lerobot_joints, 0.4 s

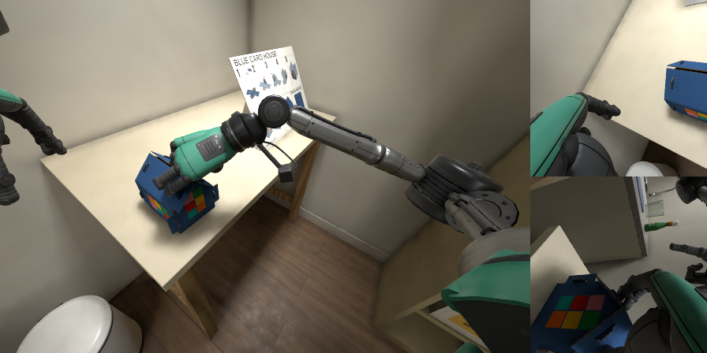R joints 77 52 -60 115 104 -53 -76, 492 -22 948, 51 37 -78, -45 88 13, 52, tips 13 15 124, 23 81 125, 6 81 125, -10 42 56, -22 42 51. L joints 118 58 -80 120 81 -90 59, 484 161 1035, -8 1 -100, -100 5 8, 96, tips 15 12 123, 23 -102 125, 7 -107 126, -10 -41 66, -21 -39 59. Torso joints 177. Base. Camera 174 -37 1228, 66 -35 -66, -39 -92 8
{"right_j1.pos": 77.0, "right_j2.pos": 52.2, "right_j3.pos": -60.2, "right_j4.pos": 115.2, "right_j5.pos": 104.3, "right_j6.pos": -52.5, "right_j7.pos": -75.6, "right_grip.pos": 54, "right_thumb_x.pos": 12.7, "right_thumb_y.pos": 14.6, "right_thumb_z.pos": 124.2, "right_index_x.pos": 22.6, "right_index_y.pos": 81.2, "right_index_z.pos": 125.1, "right_middle_x.pos": 5.8, "right_middle_y.pos": 81.4, "right_middle_z.pos": 124.7, "right_ring_x.pos": -10.0, "right_ring_y.pos": 42.3, "right_ring_z.pos": 56.2, "right_little_x.pos": -21.7, "right_little_y.pos": 41.6, "right_little_z.pos": 50.9, "left_j1.pos": 117.7, "left_j2.pos": 57.9, "left_j3.pos": -80.1, "left_j4.pos": 120.2, "left_j5.pos": 80.7, "left_j6.pos": -89.6, "left_j7.pos": 58.7, "left_grip.pos": 100, "left_thumb_x.pos": 14.6, "left_thumb_y.pos": 11.6, "left_thumb_z.pos": 122.9, "left_index_x.pos": 23.4, "left_index_y.pos": -102.5, "left_index_z.pos": 125.4, "left_middle_x.pos": 6.6, "left_middle_y.pos": -106.6, "left_middle_z.pos": 125.8, "left_ring_x.pos": -10.0, "left_ring_y.pos": -40.6, "left_ring_z.pos": 66.0, "left_little_x.pos": -21.1, "left_little_y.pos": -38.7, "left_little_z.pos": 59.5, "t1.pos": 177.2, "forward.pos": 0.0, "left.pos": 0.0, "turn_left.pos": 0.0}

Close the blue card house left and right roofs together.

{"right_j1.pos": 76.8, "right_j2.pos": 51.5, "right_j3.pos": -61.0, "right_j4.pos": 115.4, "right_j5.pos": 103.1, "right_j6.pos": -52.2, "right_j7.pos": -74.9, "right_grip.pos": 39, "right_thumb_x.pos": 15.9, "right_thumb_y.pos": 19.9, "right_thumb_z.pos": 123.6, "right_index_x.pos": 23.7, "right_index_y.pos": 75.4, "right_index_z.pos": 125.0, "right_middle_x.pos": 5.8, "right_middle_y.pos": 79.2, "right_middle_z.pos": 124.4, "right_ring_x.pos": -10.1, "right_ring_y.pos": 41.4, "right_ring_z.pos": 60.4, "right_little_x.pos": -21.4, "right_little_y.pos": 40.0, "right_little_z.pos": 54.2, "left_j1.pos": 117.7, "left_j2.pos": 57.9, "left_j3.pos": -80.1, "left_j4.pos": 120.0, "left_j5.pos": 80.8, "left_j6.pos": -89.6, "left_j7.pos": 58.6, "left_grip.pos": 100, "left_thumb_x.pos": 14.6, "left_thumb_y.pos": 11.8, "left_thumb_z.pos": 122.8, "left_index_x.pos": 24.1, "left_index_y.pos": -105.4, "left_index_z.pos": 124.6, "left_middle_x.pos": 6.6, "left_middle_y.pos": -106.9, "left_middle_z.pos": 125.8, "left_ring_x.pos": -10.0, "left_ring_y.pos": -40.2, "left_ring_z.pos": 65.5, "left_little_x.pos": -21.6, "left_little_y.pos": -38.7, "left_little_z.pos": 59.4, "t1.pos": 176.8, "forward.pos": 0.0, "left.pos": 0.0, "turn_left.pos": 0.0}
